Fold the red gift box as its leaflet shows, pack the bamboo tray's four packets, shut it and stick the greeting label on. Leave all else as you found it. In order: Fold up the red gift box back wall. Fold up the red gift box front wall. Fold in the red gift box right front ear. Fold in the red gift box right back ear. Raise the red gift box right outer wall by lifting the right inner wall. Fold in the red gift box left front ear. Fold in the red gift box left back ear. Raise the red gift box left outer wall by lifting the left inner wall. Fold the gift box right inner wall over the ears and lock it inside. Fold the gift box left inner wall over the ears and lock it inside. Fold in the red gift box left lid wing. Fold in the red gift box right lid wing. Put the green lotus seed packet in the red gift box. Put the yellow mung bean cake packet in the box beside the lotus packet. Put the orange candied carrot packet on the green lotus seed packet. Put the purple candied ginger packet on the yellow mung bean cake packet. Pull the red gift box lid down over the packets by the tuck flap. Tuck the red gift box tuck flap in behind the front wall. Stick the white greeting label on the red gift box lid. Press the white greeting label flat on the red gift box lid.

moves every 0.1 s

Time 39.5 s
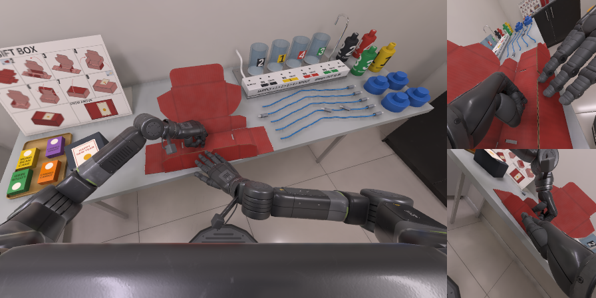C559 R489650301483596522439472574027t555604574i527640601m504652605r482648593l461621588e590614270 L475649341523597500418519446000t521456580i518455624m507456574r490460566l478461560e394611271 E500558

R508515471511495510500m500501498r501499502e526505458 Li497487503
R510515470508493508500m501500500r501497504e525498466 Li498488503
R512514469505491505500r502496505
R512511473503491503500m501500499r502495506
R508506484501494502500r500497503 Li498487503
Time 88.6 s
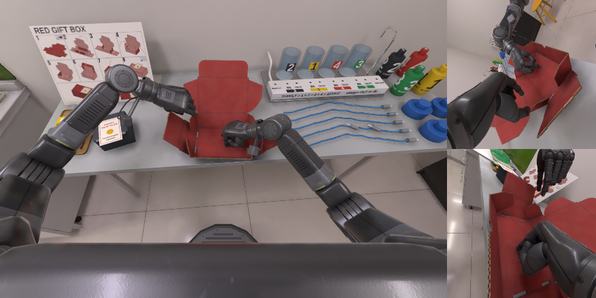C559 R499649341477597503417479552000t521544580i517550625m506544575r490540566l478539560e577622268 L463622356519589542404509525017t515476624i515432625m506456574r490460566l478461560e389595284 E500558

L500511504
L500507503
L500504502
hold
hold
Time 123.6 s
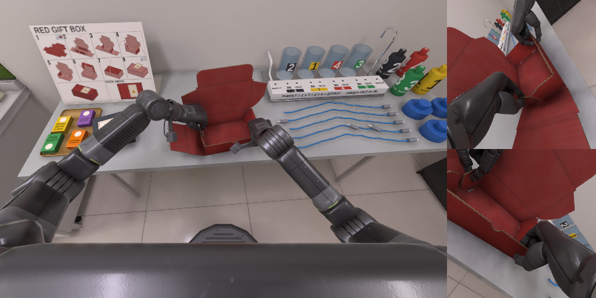C559 R524643344509598519481483597003t515528624i518549619m507544571r490542563l479539557e578625259 L473640353502598520407509465000t513456623i516446625m506455563r490457556l478458551e396603282 E500558

Rt502515496i500501501r500500497l501500498
Rt501511498i498508504m500500497r500500497l500500498
R502510500499502499500t501508498i498510504m500500497r500500497l500500498
R502511501500503496500t501506499i498510504m500500497r500500497l500500498
R503512501500504493500t501505499i499508502m500500497l500501498 Lt510466481
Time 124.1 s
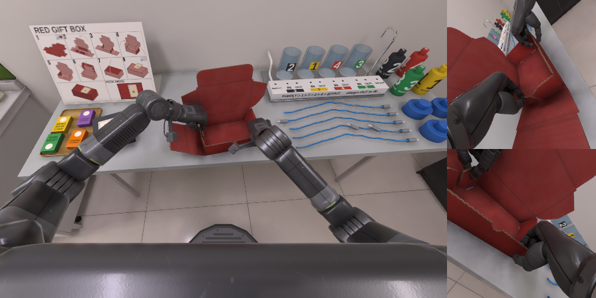C559 R525644344513597519482483597010t515527624i516558624m507545568r490544562l479540554e578625260 L473640354502598520407509465000t513456623i516446625m506455563r490457556l478458551e396603282 E500558

R503512500500504492500t500504500i499507502m500499498r500499498l500501499
R504513500499504492500t500504499i499506501m500499500r500498499l500500501
R504512500499504492500m500499502r500497500l500500502
R505513501499504491500t500504499i499506501m500499503r500497501l500499503
R506513501499504491500i499507502m500499503r500498501
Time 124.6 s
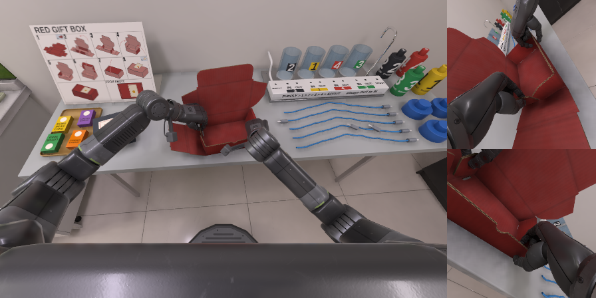C559 R525644344527594520486483597012t515525624i517559623m507544569r490541563l478540556e574626262 L473640354502598520407509465000t512456623i516446625m506455563r490457556l478458551e396603282 E500558

R507512501499503493500m500500503r500499501l500499502
Rt500503500r500499501
R507511500498501498500i498506502m500500502l501500501
Rl501500501
Rr499500500
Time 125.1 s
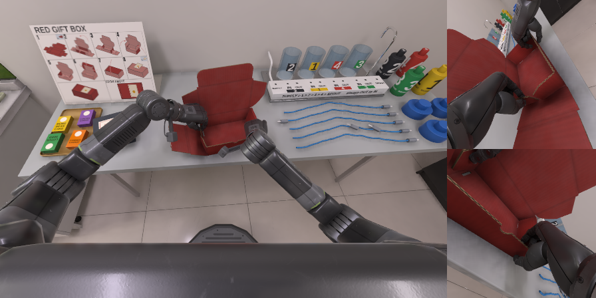C559 R526644344531593521486483597011t514526625i517561624m507544572r491541564l479539558e572626262 L473640353502598520407509465000t512456623i516446626m506455563r490457556l478458551e397603282 E500558

Rr499500500l500500501
Rm500500501 L500502501
L500504501
L499507501
L499510500
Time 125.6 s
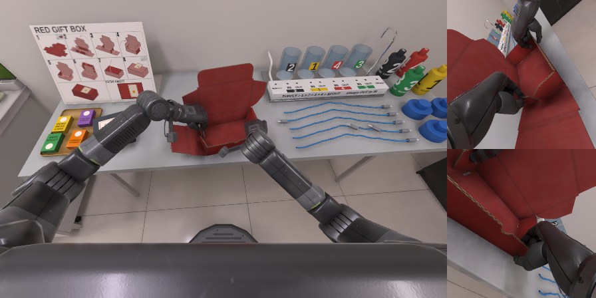C559 R526645344531593521486483597011t514527625i516562624m507544573r490541565l479539558e572626262 L473640354503598520407510465000t512456623i516446626m506455563r490457556l478458551e397603282 E500558

R506510501 L498512500
Rr500499500 L498512500
hold
hold
hold
R507507501497500501500t501503499i499502500 Lt508467481
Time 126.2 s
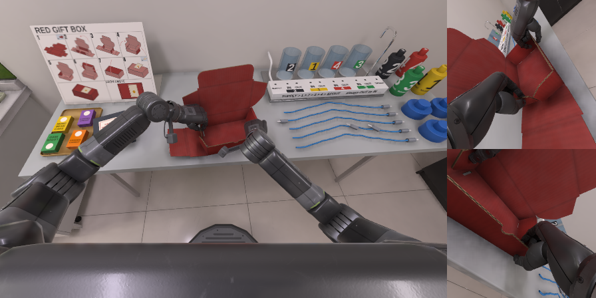C558 R526645345531593521486483597011t514527625i516562624m507544573r490540565l479539558e572626263 L473641354503598521407510465000t512456623i516446626m506455563r490457556l478458551e396604282 E500558

R507505501496499501500t501507498i499498499m500500499r500500498l500500499
R508502502496499502500t501511497i500495498m500500497r500500497l501500497
R508500502496499502500t501510498
R508498502496499503500i500496499m500500497r500500497
R507497503497499503500m500500497r500500497l501501498
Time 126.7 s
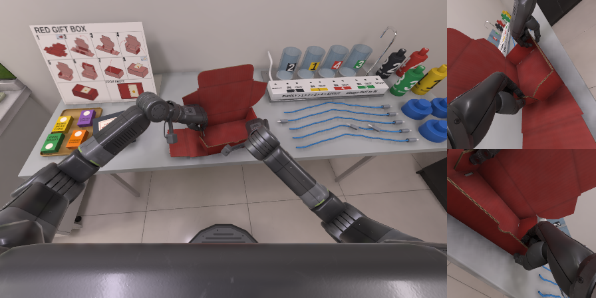C559 R527644344528594518483486598005t516531624i517558623m507544570r490540563l479539556e574625263 L473641353503598521407510465000t511455623i516445626m506455563r490457556l478458551e396604282 E500558

R506497502498499502500t500508498i500498500l500500498
Ri500498500m500500497r500500497l500500498
Ri500497500m500500497l500500498
Rt500508498r500501497l500501498
hold
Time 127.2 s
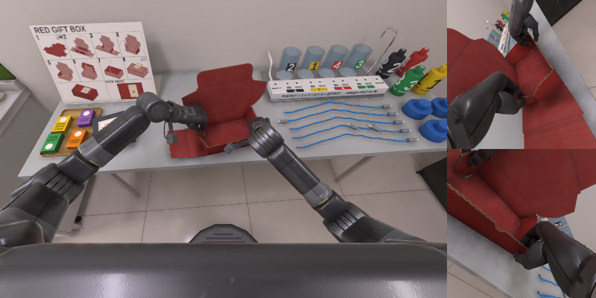C559 R527643344526595517482488598004t516532624i517556623m507546567r490541558l479540552e575625263 L473641353503598521407510465000t511455623i516445626m506455563r490457556l478458551e396604281 E500558

Rt500509498i500497499m500500497r500501498l500501499
hold
Rt499508498i500499500r500501499l500501499
Rt499504499i499502501m500499498
R500502501t499500500i499504502m500499500r500501501l500500501
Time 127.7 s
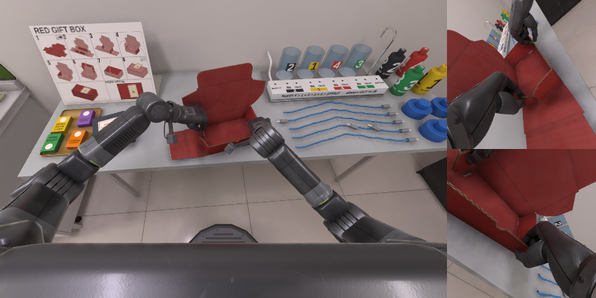C559 R527643344527595517483488598000t516538623i517554623m507545564r490542557l478541551e575625263 L473641353503598521407510465000t511455623i516445626m506455563r490457556l478459551e396604282 E500558

R500502501m500498502r500500502l501499502
Rt499497501i499504502m500499504r500499503l501499503
R501503501i499505502m500499505r500499503l501499503
R501504501t500495501i499508502m499500510r500497504l501498504
Rt500496501i499508502m499500511r500497504
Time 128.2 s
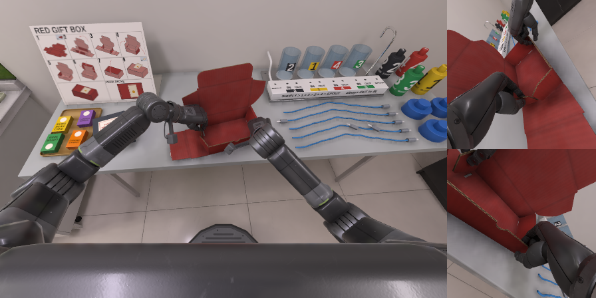C559 R527643344526595518483487598003t515534624i516559625m507543567r490540562l479539556e575625263 L473641353503598521407510465000t511455623i516445626m506455563r490457556l478458551e396604282 E500558

R501505501i499508501m499500511r500498503l500498503
Rm500501510r500500502l500500502
Ri499504500m500501507
Rm500502508r500501501
Ri499502500m499502508r500501501l500501501
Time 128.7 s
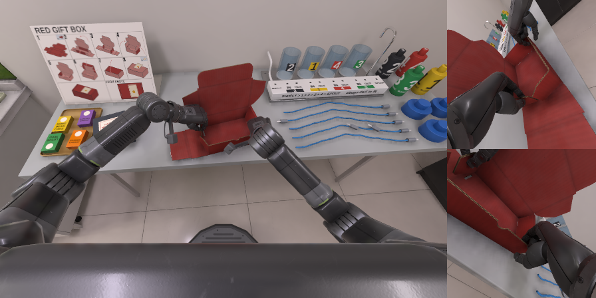C558 R527642344526595518482486597007t515531625i515564625m507543572r490539565l479539558e575625263 L473641354503598521407510465000t511455623i516445626m506455563r490457556l478458551e396604282 E500558

Rt500497500i499505500m499502509
R502506504t500491500i499511500r500501501
R501504507497499500500t500488500i499516500l500500501
R500502509497498500500i499515500
R499502509496498499500i499511500
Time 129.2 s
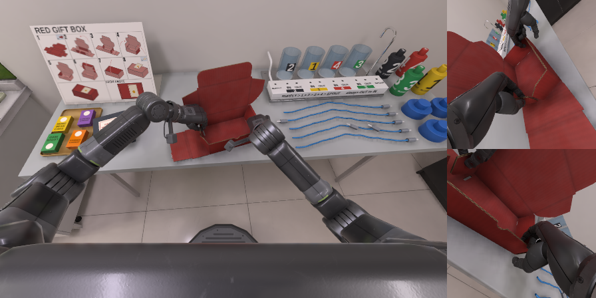C558 R527641346526595517481488597026t515520625i515578625m506543577r490540566l479539560e574624265 L472641354503598521407510465000t511455623i516446625m506455563r490457556l478458551e396604282 E500558

R498502509496498499500
R498502509495498499500i499503500m500501504
R499503508495497499500i499500500
R501503507495497499500i499498500m501501501
R503502505i500497500m500501496
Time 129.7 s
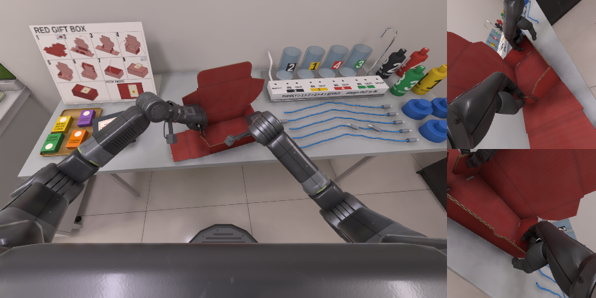C559 R526642348527596511476495597028t515519625i514580625m506544580r490540566l479539560e573623269 L473641353503598521407510465000t511455623i516446625m506455563r490457556l478458551e396604281 E500558

R505502504498500500500i500497500
R506502503i500496500m500500497
R507502503i500496500m500499498
R506502502i499495500
Rm500499498
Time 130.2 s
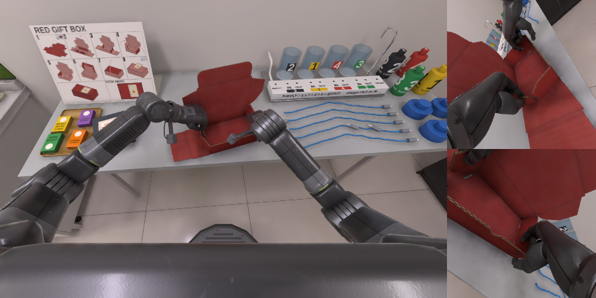C559 R528642349527596511476495597027t515519625i516577626m506544575r490540566l479539560e574622269 L473641353503598521407510465000t511455623i516445626m506455563r490457556l478458551e396604281 E500558

Ri499495500
hold
R504502501499501499500i499495499
Ri499495499
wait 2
R504502501i498496500
R504503501
R504504501
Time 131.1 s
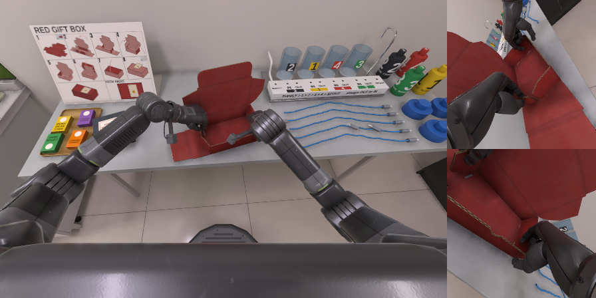C559 R527642349527596511476496597025t515519625i515573626m506544574r490540566l479539560e574622269 L473641353503598521407510465000t511455623i516445626m506455563r490457556l478458551e396604281 E500558

hold
R505504501
R504505502i498499499
hold
R504504502
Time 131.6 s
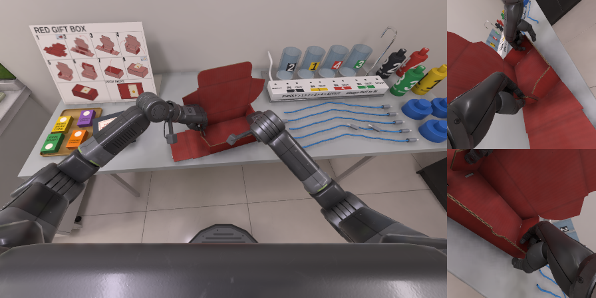C559 R527643350527596511476496597023t515519625i515571624m506544574r490540566l479539560e574622269 L473641353503598521407510465000t511455623i516445626m506455563r490457556l478458551e396604282 E500558

Ri499501500
Ri499502501
Ri499503501
hold
Ri498504501
R505502502
R506502502i498505501r499500500
R508501503i498505500
R508501503
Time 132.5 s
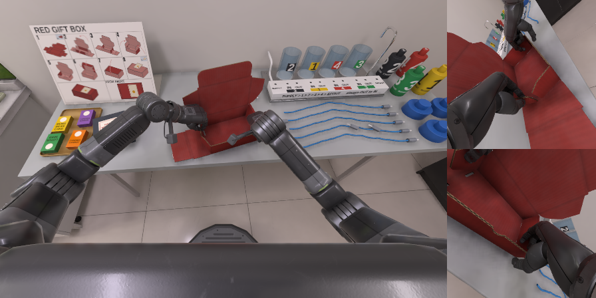C559 R528643350527596511476496597025t515519625i515575626m506544574r490540566l479539560e574622269 L473641353503598521407510465000t511455623i516445626m506455563r490457556l478458551e396604282 E500558

hold
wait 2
R504501502t500505500i499495500
R503501503
R502501503t500502500i500497500
R502501503t500505499i500493499m500500499r500500499l500500499
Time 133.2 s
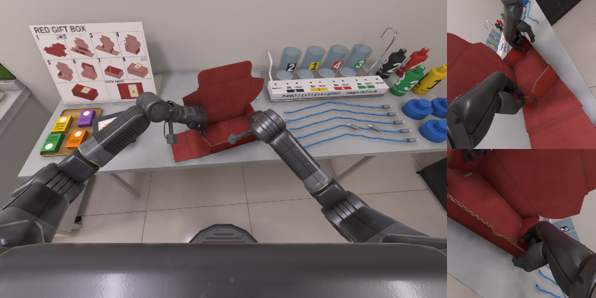C559 R528643350527596511476496597020t515523625i516573626m506544574r490540566l479539560e574622269 L473641353503598521407510465000t511455623i516446626m506455563r490457556l478458551e396604281 E500558

R502501503t500509498i500489498m500500497r500500497l501500497
Rt500511498i500488498
R503500502i500491498m500500497r500500497
R503500502i500496499m500500497r500500497l501500497
Rt500503500i499501500m500500497
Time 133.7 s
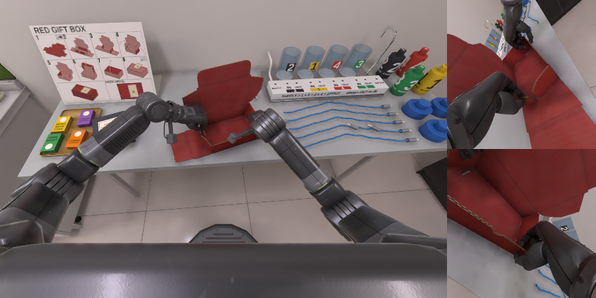C559 R528643351528596510476496597007t515530623i516561624m506544570r490540562l479539557e574622270 L473641353503598521407510465000t511455623i516445626m506455563r490457556l478459551e396604281 E500558

Rt500501500m500500497r500500497
R501500501r500501498l500501499
Ri500503501m500501500r500501500
Rt500500501m500500502r500501501l500500501
R501500501500498499500t500499500i500504501
R502499500500493497500t500495500i499507501m500499503r500500502l500500502
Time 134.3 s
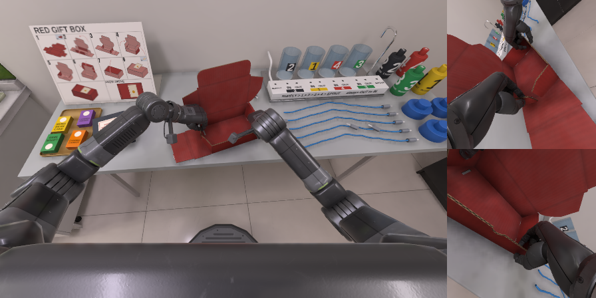C559 R529643351528595511475497597008t515530624i516563624m506544569r490541561l479540555e574622270 L473641353503598521407510465000t511455623i516445626m506455563r490457556l478458551e396604281 E500558

R503499500500488495500t500491500i499511501m500499504r500500503l500499504
R503499500498485494500t500490500i499511501r500501503e516491505
R503499501496483493500i499510501m500500503r500500502
R504499502495482493500i499507500m500501503r500500502
R504499503495481492500i499505500
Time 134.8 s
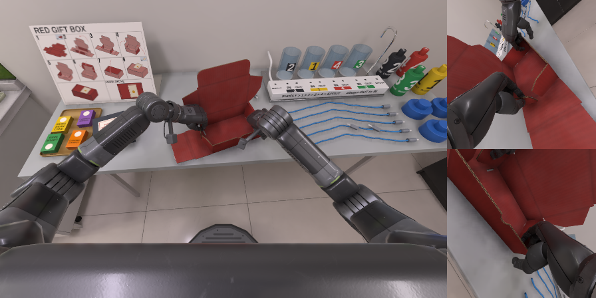C559 R530642351535593515450505587024t515520624i516575625m506543574r490541565l478539559e581618272 L473641353503598521407510465000t511455623i516445626m506455563r490457556l478458551e396604281 E500558

R504499503494481493500i499504500r500499501
R504498503493481493500r500499501
R504498504493481494500
R504498504493481494500i499500501
R504499504493480495500
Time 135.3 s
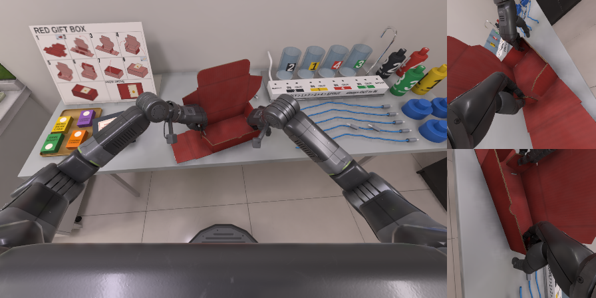C559 R532641352540590517427520565026t515519624i515578626m506544575r490540566l479539559e585612278 L472641353503598521407510465000t511455623i516445626m506455563r490457556l478458551e396604281 E500558

R503499505494480496500i499498500
R504499505494480497500
R503499505494480497500i500497499
R503498505494480496500
R502498506494480496500i500497500
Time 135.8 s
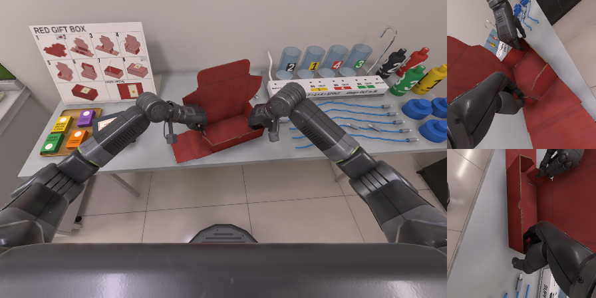C559 R533641354539590521411530535026t515519624i515576625m506544575r490540566l479539559e588606282 L472641353503598521407510465000t511455623i516445626m506455563r490457556l478459551e396604281 E500558

R503499506494481496500i500497500m500500499
R502499506494481496500i500496500
R502499505494480496500
R501499505494480496500
R501500505494480495500
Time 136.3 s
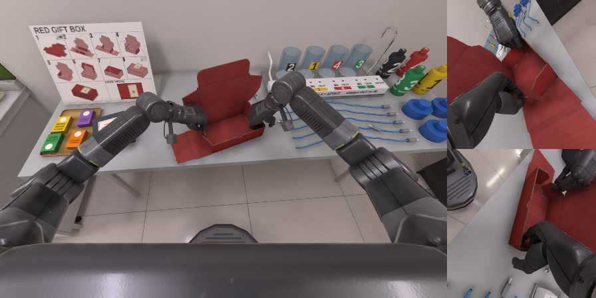C559 R534640356537589525407538502025t515519624i515576626m506544574r490540566l479539559e587600288 L473641353503598521407510465000t511455623i516446626m506455563r490457556l478459551e396604281 E500558

R500500505494481495500i501496499m500500501
R500500505495482496500
R501500505495483497500i501496499
R501501504496484497500i500496500
R500501504497488498500
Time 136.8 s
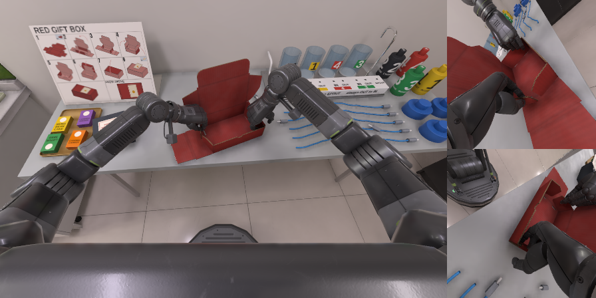C559 R534640358534589529413542473025t515519624i515575625m506544574r490540566l479539559e583596294 L473641353503598521407510465000t511455623i516446626m506455563r490457556l478458551e396604281 E500558

R500501502498493499500m499500501
hold
hold
hold
R499502501500498500500t500504501i500499500
R497503500500497500500
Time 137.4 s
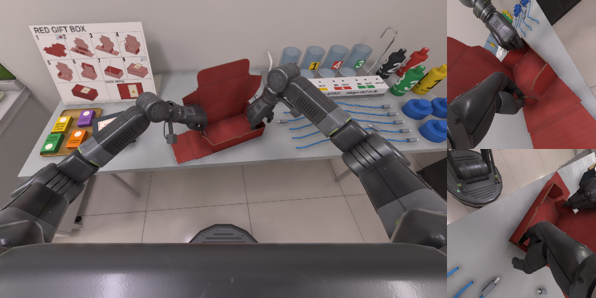C559 R534640359533590530415542468024t515520624i515574625m506543574r490540566l479539559e582595295 L473641353503598521407510465000t511455623i516446626m506455563r490457556l478458551e396604281 E500558

R495505500500497499500t500504500m501500500
R495505499t500505500i500499500
R496504499499500501500t500505500i500499500
R498504499499500502500i500500499
R499504500t500504500i500501500
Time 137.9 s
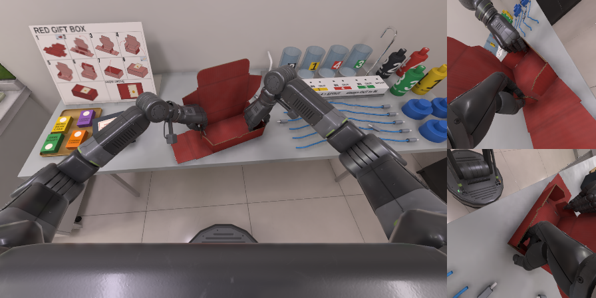C559 R532642358532590530415541466017t515527625i515573625m507543574r490540566l479539559e581596295 L473641353503598521407510465000t511455623i516446625m506455563r490457556l478459551e396604281 E500558

R499503500t500505500i500501500
R499502500
Rt499504500
Rt501512496i502487498m500500499r500500499l500501499
R500501501t502525490i503473493m500500497r500500497l501501498
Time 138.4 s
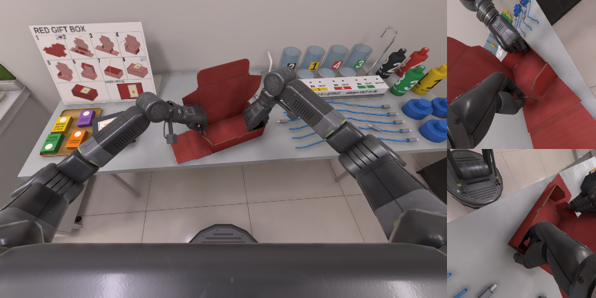C559 R531643358531590530415541466012t515531625i515573625m507543574r490540566l478539559e581597295 L472641353503598521407510465000t511455623i516446625m506455563r490457556l478459551e395604281 E500558

R501501501t504535483i505464486l501501497
Ri504473489m500500497r500500497
Rt503530485i504476489m500500497r500500497l500500498
Ri503478490m500500497r500500497l500500498
Rt503529485m500500497r500500497l500500498
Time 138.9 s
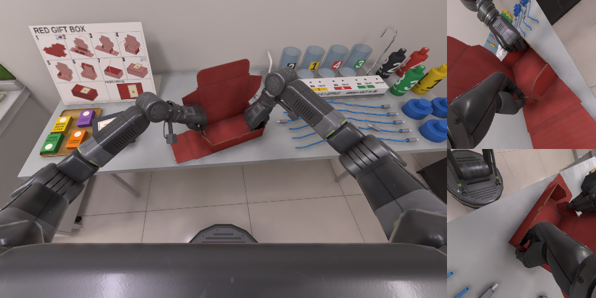C559 R532644358531590530415541466000t516540622i517560623m507544570r490540561l479540555e581597295 L472641353503598521407510465000t511455623i516446625m506455563r490457556l478458551e395604281 E500558

Rm500500497r500500497l500501498
hold
R499499500497501503500t500524489i499481492m500500497r500501497l500501498
R500498501493501509500t499520491i498484494m500500497l500501498
R501496502490501514500t499518493i498488496m500500497
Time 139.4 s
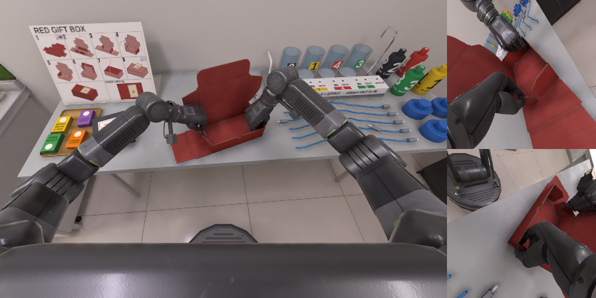C559 R532643358527593526413535465000t518539622i518559623m507545566r490541557l478541552e581597295 L472641353503598521407510465000t511455623i516446625m506455563r490457556l478458551e395604281 E500558

R503494503490501518500t500517494i500491497m500500497r499501499l500501499
R504494503491501519500t500517494i500494498
R504495503492501520500i501495498r499502499
R503499502493500517500t500519493i501493498m500499500
R502505502495500512500t500520492i501492497
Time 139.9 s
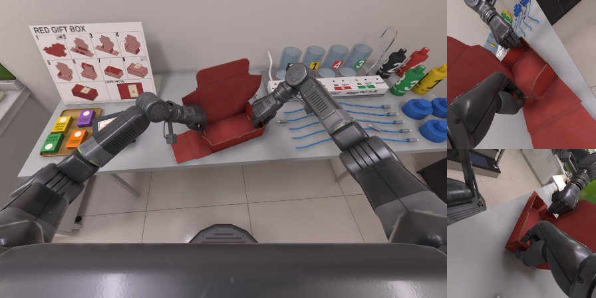C559 R532642359497599512407502463000t517538624i517558623m507546563r490542556l478542551e581597294 L472641353503598521407510465000t511455623i516446625m506455563r490457556l478458551e395604281 E500558

R501510501
R500512500t501519493i501493498
R500514500500500498500t500518493
R501517500500500497500i502491497
R501517500
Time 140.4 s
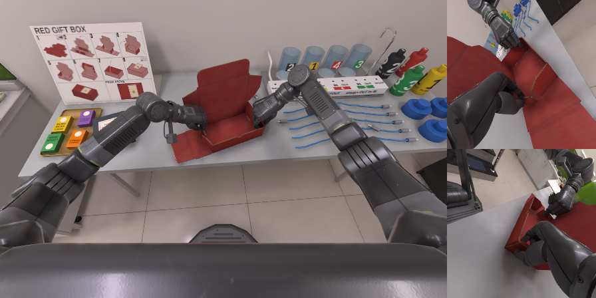C558 R532643359494599512407499463000t517538624i517557623m507547561r490543556l478542551e580598295 L472641354503598521407510465000t510455623i516445626m506455563r490457556l478458551e396604282 E500558

hold
Ri501492497
R502517500
hold
Rt500514495i501494498m500499501
R501518501498500498500t500505499i500498500m500500501
R500518502499500497500t500499500i500501500
R500518502499500496500m500500501
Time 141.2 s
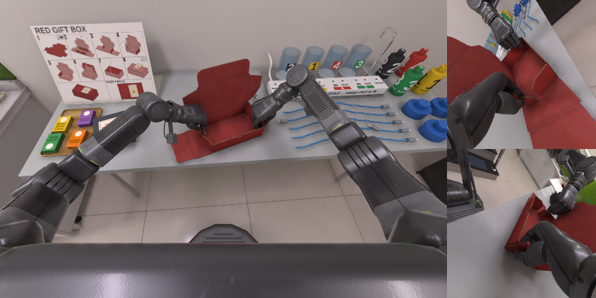C558 R531643360496599513407501462001t518535625i517557623m507546560r490543556l478542551e580598296 L472641354503598521407510465000t510455623i516445626m506455563r490457556l478458551e396604282 E500558

R501517502499500496500
R502516502499500496500
R503516502499501496500t500502499i500499500m500501504r500500501l500500501
R503515501499501497500t499503499i500498500m500501505
R504515501t499504499i500497500m500501506
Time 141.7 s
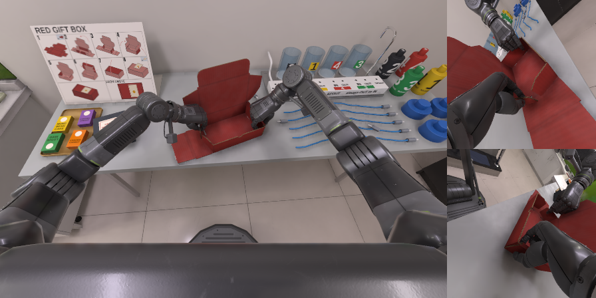C558 R531644360500599515408506462004t518532625i517557623m507545558r490542557l478542552e580598296 L473641354503598521407510465000t510455623i516446626m506455563r490457556l478458551e396604282 E500558

Rt499505499i500498500m499501507
hold
R504515501498500498500t499505498m499501508
Rt499506498m500502509
hold
R504512501m500502510
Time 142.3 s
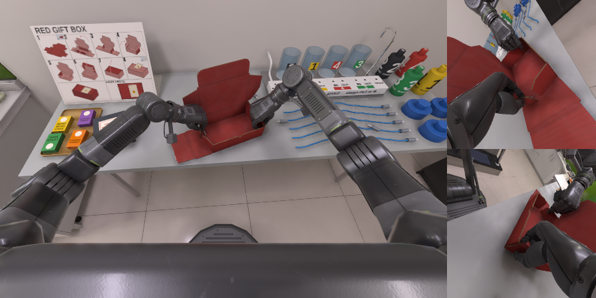C558 R531644360501599516408507462002t518534624i517556623m507545559r490542557l478542552e580598296 L472641354503598521407510465000t510455623i516446626m506455563r490457556l478458551e396604282 E500558

R504507501497500500500t499506499i500498500
R503501501497500501500t499506498m499502510
R503497502497500502500t499506498
R502494501i501496498m500501508
R501493501t500505499i501495498m500501506
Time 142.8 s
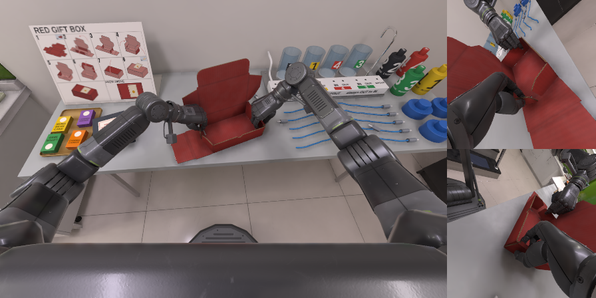C559 R532642359499599513408504462001t516536623i517558625m506547567r490542557l478542552e580597295 L472641353503598521407510465000t510455623i516446625m506455563r490457556l478459551e395604281 E500558

R500494501499500500500i501494497
Ri501493497m500500501
Rt501503499
Ri501492497m500499499
Rm500499498
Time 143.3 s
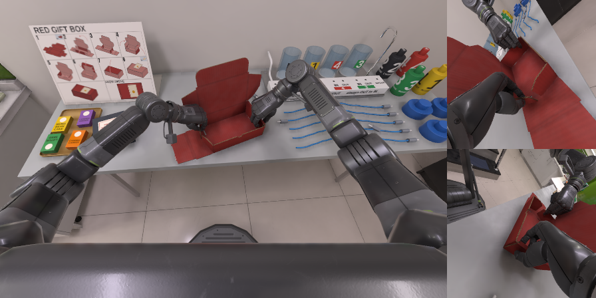C559 R531640359499599512408503462001t517536624i517557623m506547569r490542557l478542552e580596296 L472641353503598521407510465000t511455623i516446625m506455563r490457556l478459551e396604281 E500558

Rt501501499i501494497m500499497
R501500501501500498500t500492500i500502499m500498498r500500502l501499502
R500501502502499497500t499488500i499507500m500497502r500498504l500499503
R499501501502499495500t499488500i499510501m500499503r500500504l501497504
R498502500502500496500t499493501i498511502m500500502r500498506l501498503
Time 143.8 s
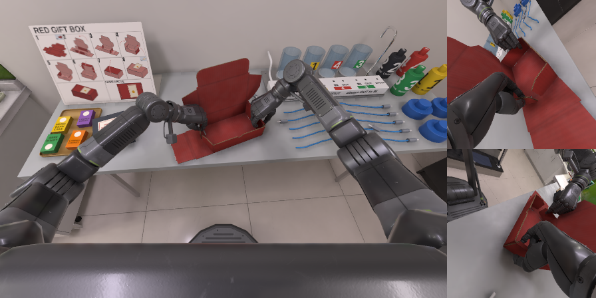C559 R531641360503599514408509461015t516525624i516564624m506545570r490541561l478540556e579596296 L472641353503598521407510465000t510455623i516446625m506455563r490457556l478458551e395604281 E500558

R499501499501500497500m500499504l501499502
Rl500500502
R500499500i500501501m500499504r500500502l500500502
hold
Rt499500500m500500503l501500501
Rl501500501
hold
R501501500
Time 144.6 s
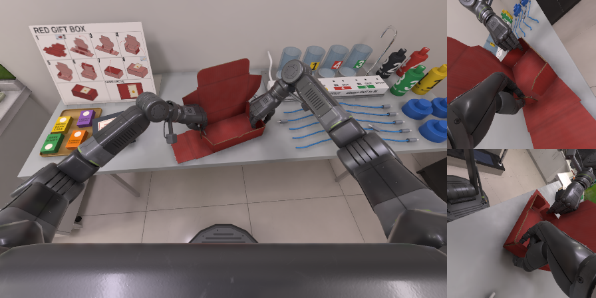C559 R531641360505599515408510461019t515523625i515570626m507543574r490540566l479539559e579596296 L472641353503598521407510465000t510455623i516446625m506455563r490457556l478458551e396604281 E500558

R501501499m499500501
hold
hold
hold
R502501500500500501500t500504500i499496500 L499508498t509469483i507534480
R503502500499500502500t500506500i499494500m501500500 L499506499t508472486i506530484
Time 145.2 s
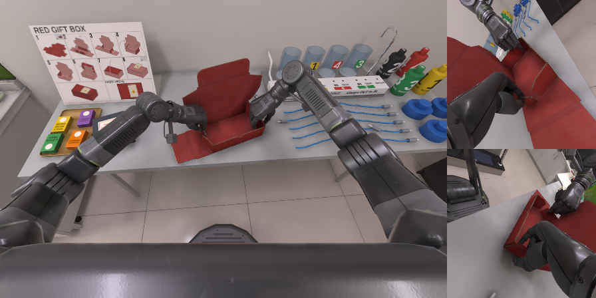C559 R531641359504599515408510461017t515525625i515569626m506544575r490540566l479539559e580596296 L472641353503598521407510465000t510455623i516446626m506455563r490457556l478458551e396604281 E500558

Rt500506500i500494500 L499504499t508475488i506528486
Rt500506500i500493500 L499502499t507477489i505526487
Rt500505500i501493500 Lt507478490i505525488
Rt500505500i501493500 Lt507479490i505524488
R502501497500502500500t500505500i501493500 Lt507479491i505524489
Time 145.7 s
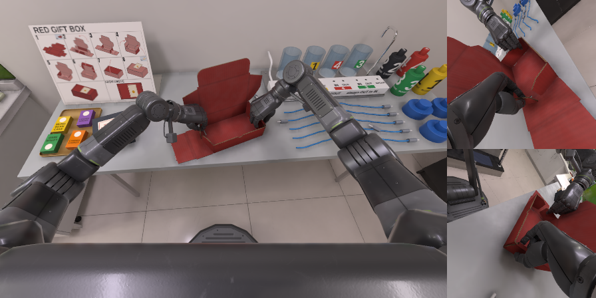C559 R532641359503599514408509461003t515533625i516559626m507544574r490540566l479539559e580596295 L472641353502598520407509465000t511456623i516445626m506455563r490457556l479458551e396603281 E500558

R502501494500503500500t500505500i501493500 Lt507480491i505523489
R501501488500506500500t500506500i501493500 L499502499i504522490
R499501483500508500500t501506498i501493497m500499500
R497501477500510500500t503514495i502486494m500500497r500500498l500500498
R495501474500512500500t504522490i504480490m500500497r500500497 Lt506480492
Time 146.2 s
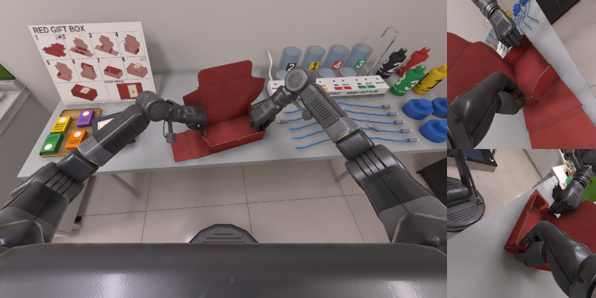C559 R531641352505599514404509473000t514534625i516554625m507544573r490540565l479539558e585600289 L472641353502598520407509465000t511456623i517446626m506455563r490457556l479458551e395603281 E500558

R494500473500513501500t504524490m500500497l501500497
R492499474500512501500m500500497r500500497
R491499476499511501500t503522492m500500497r500500497l501501498
R491499480499510500500m500500497l500500498
R493499486500507500500m500500497r500500497l500500498
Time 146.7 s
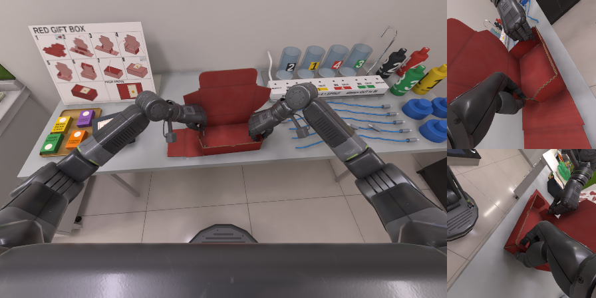C559 R528641341508599512401509492000t515534624i516553625m507544568r490540561l479540555e591605280 L472641353502598520407509465000t511456624i517446625m506455563r490457556l478458551e395603281 E500558

R495499491500504500500i503483492m500500497l500500498
hold
R498499498500501500500t503523491m500500497r500501497l500501498 Lt507480491i503520491
hold
Ri497481491m500501497l500501498
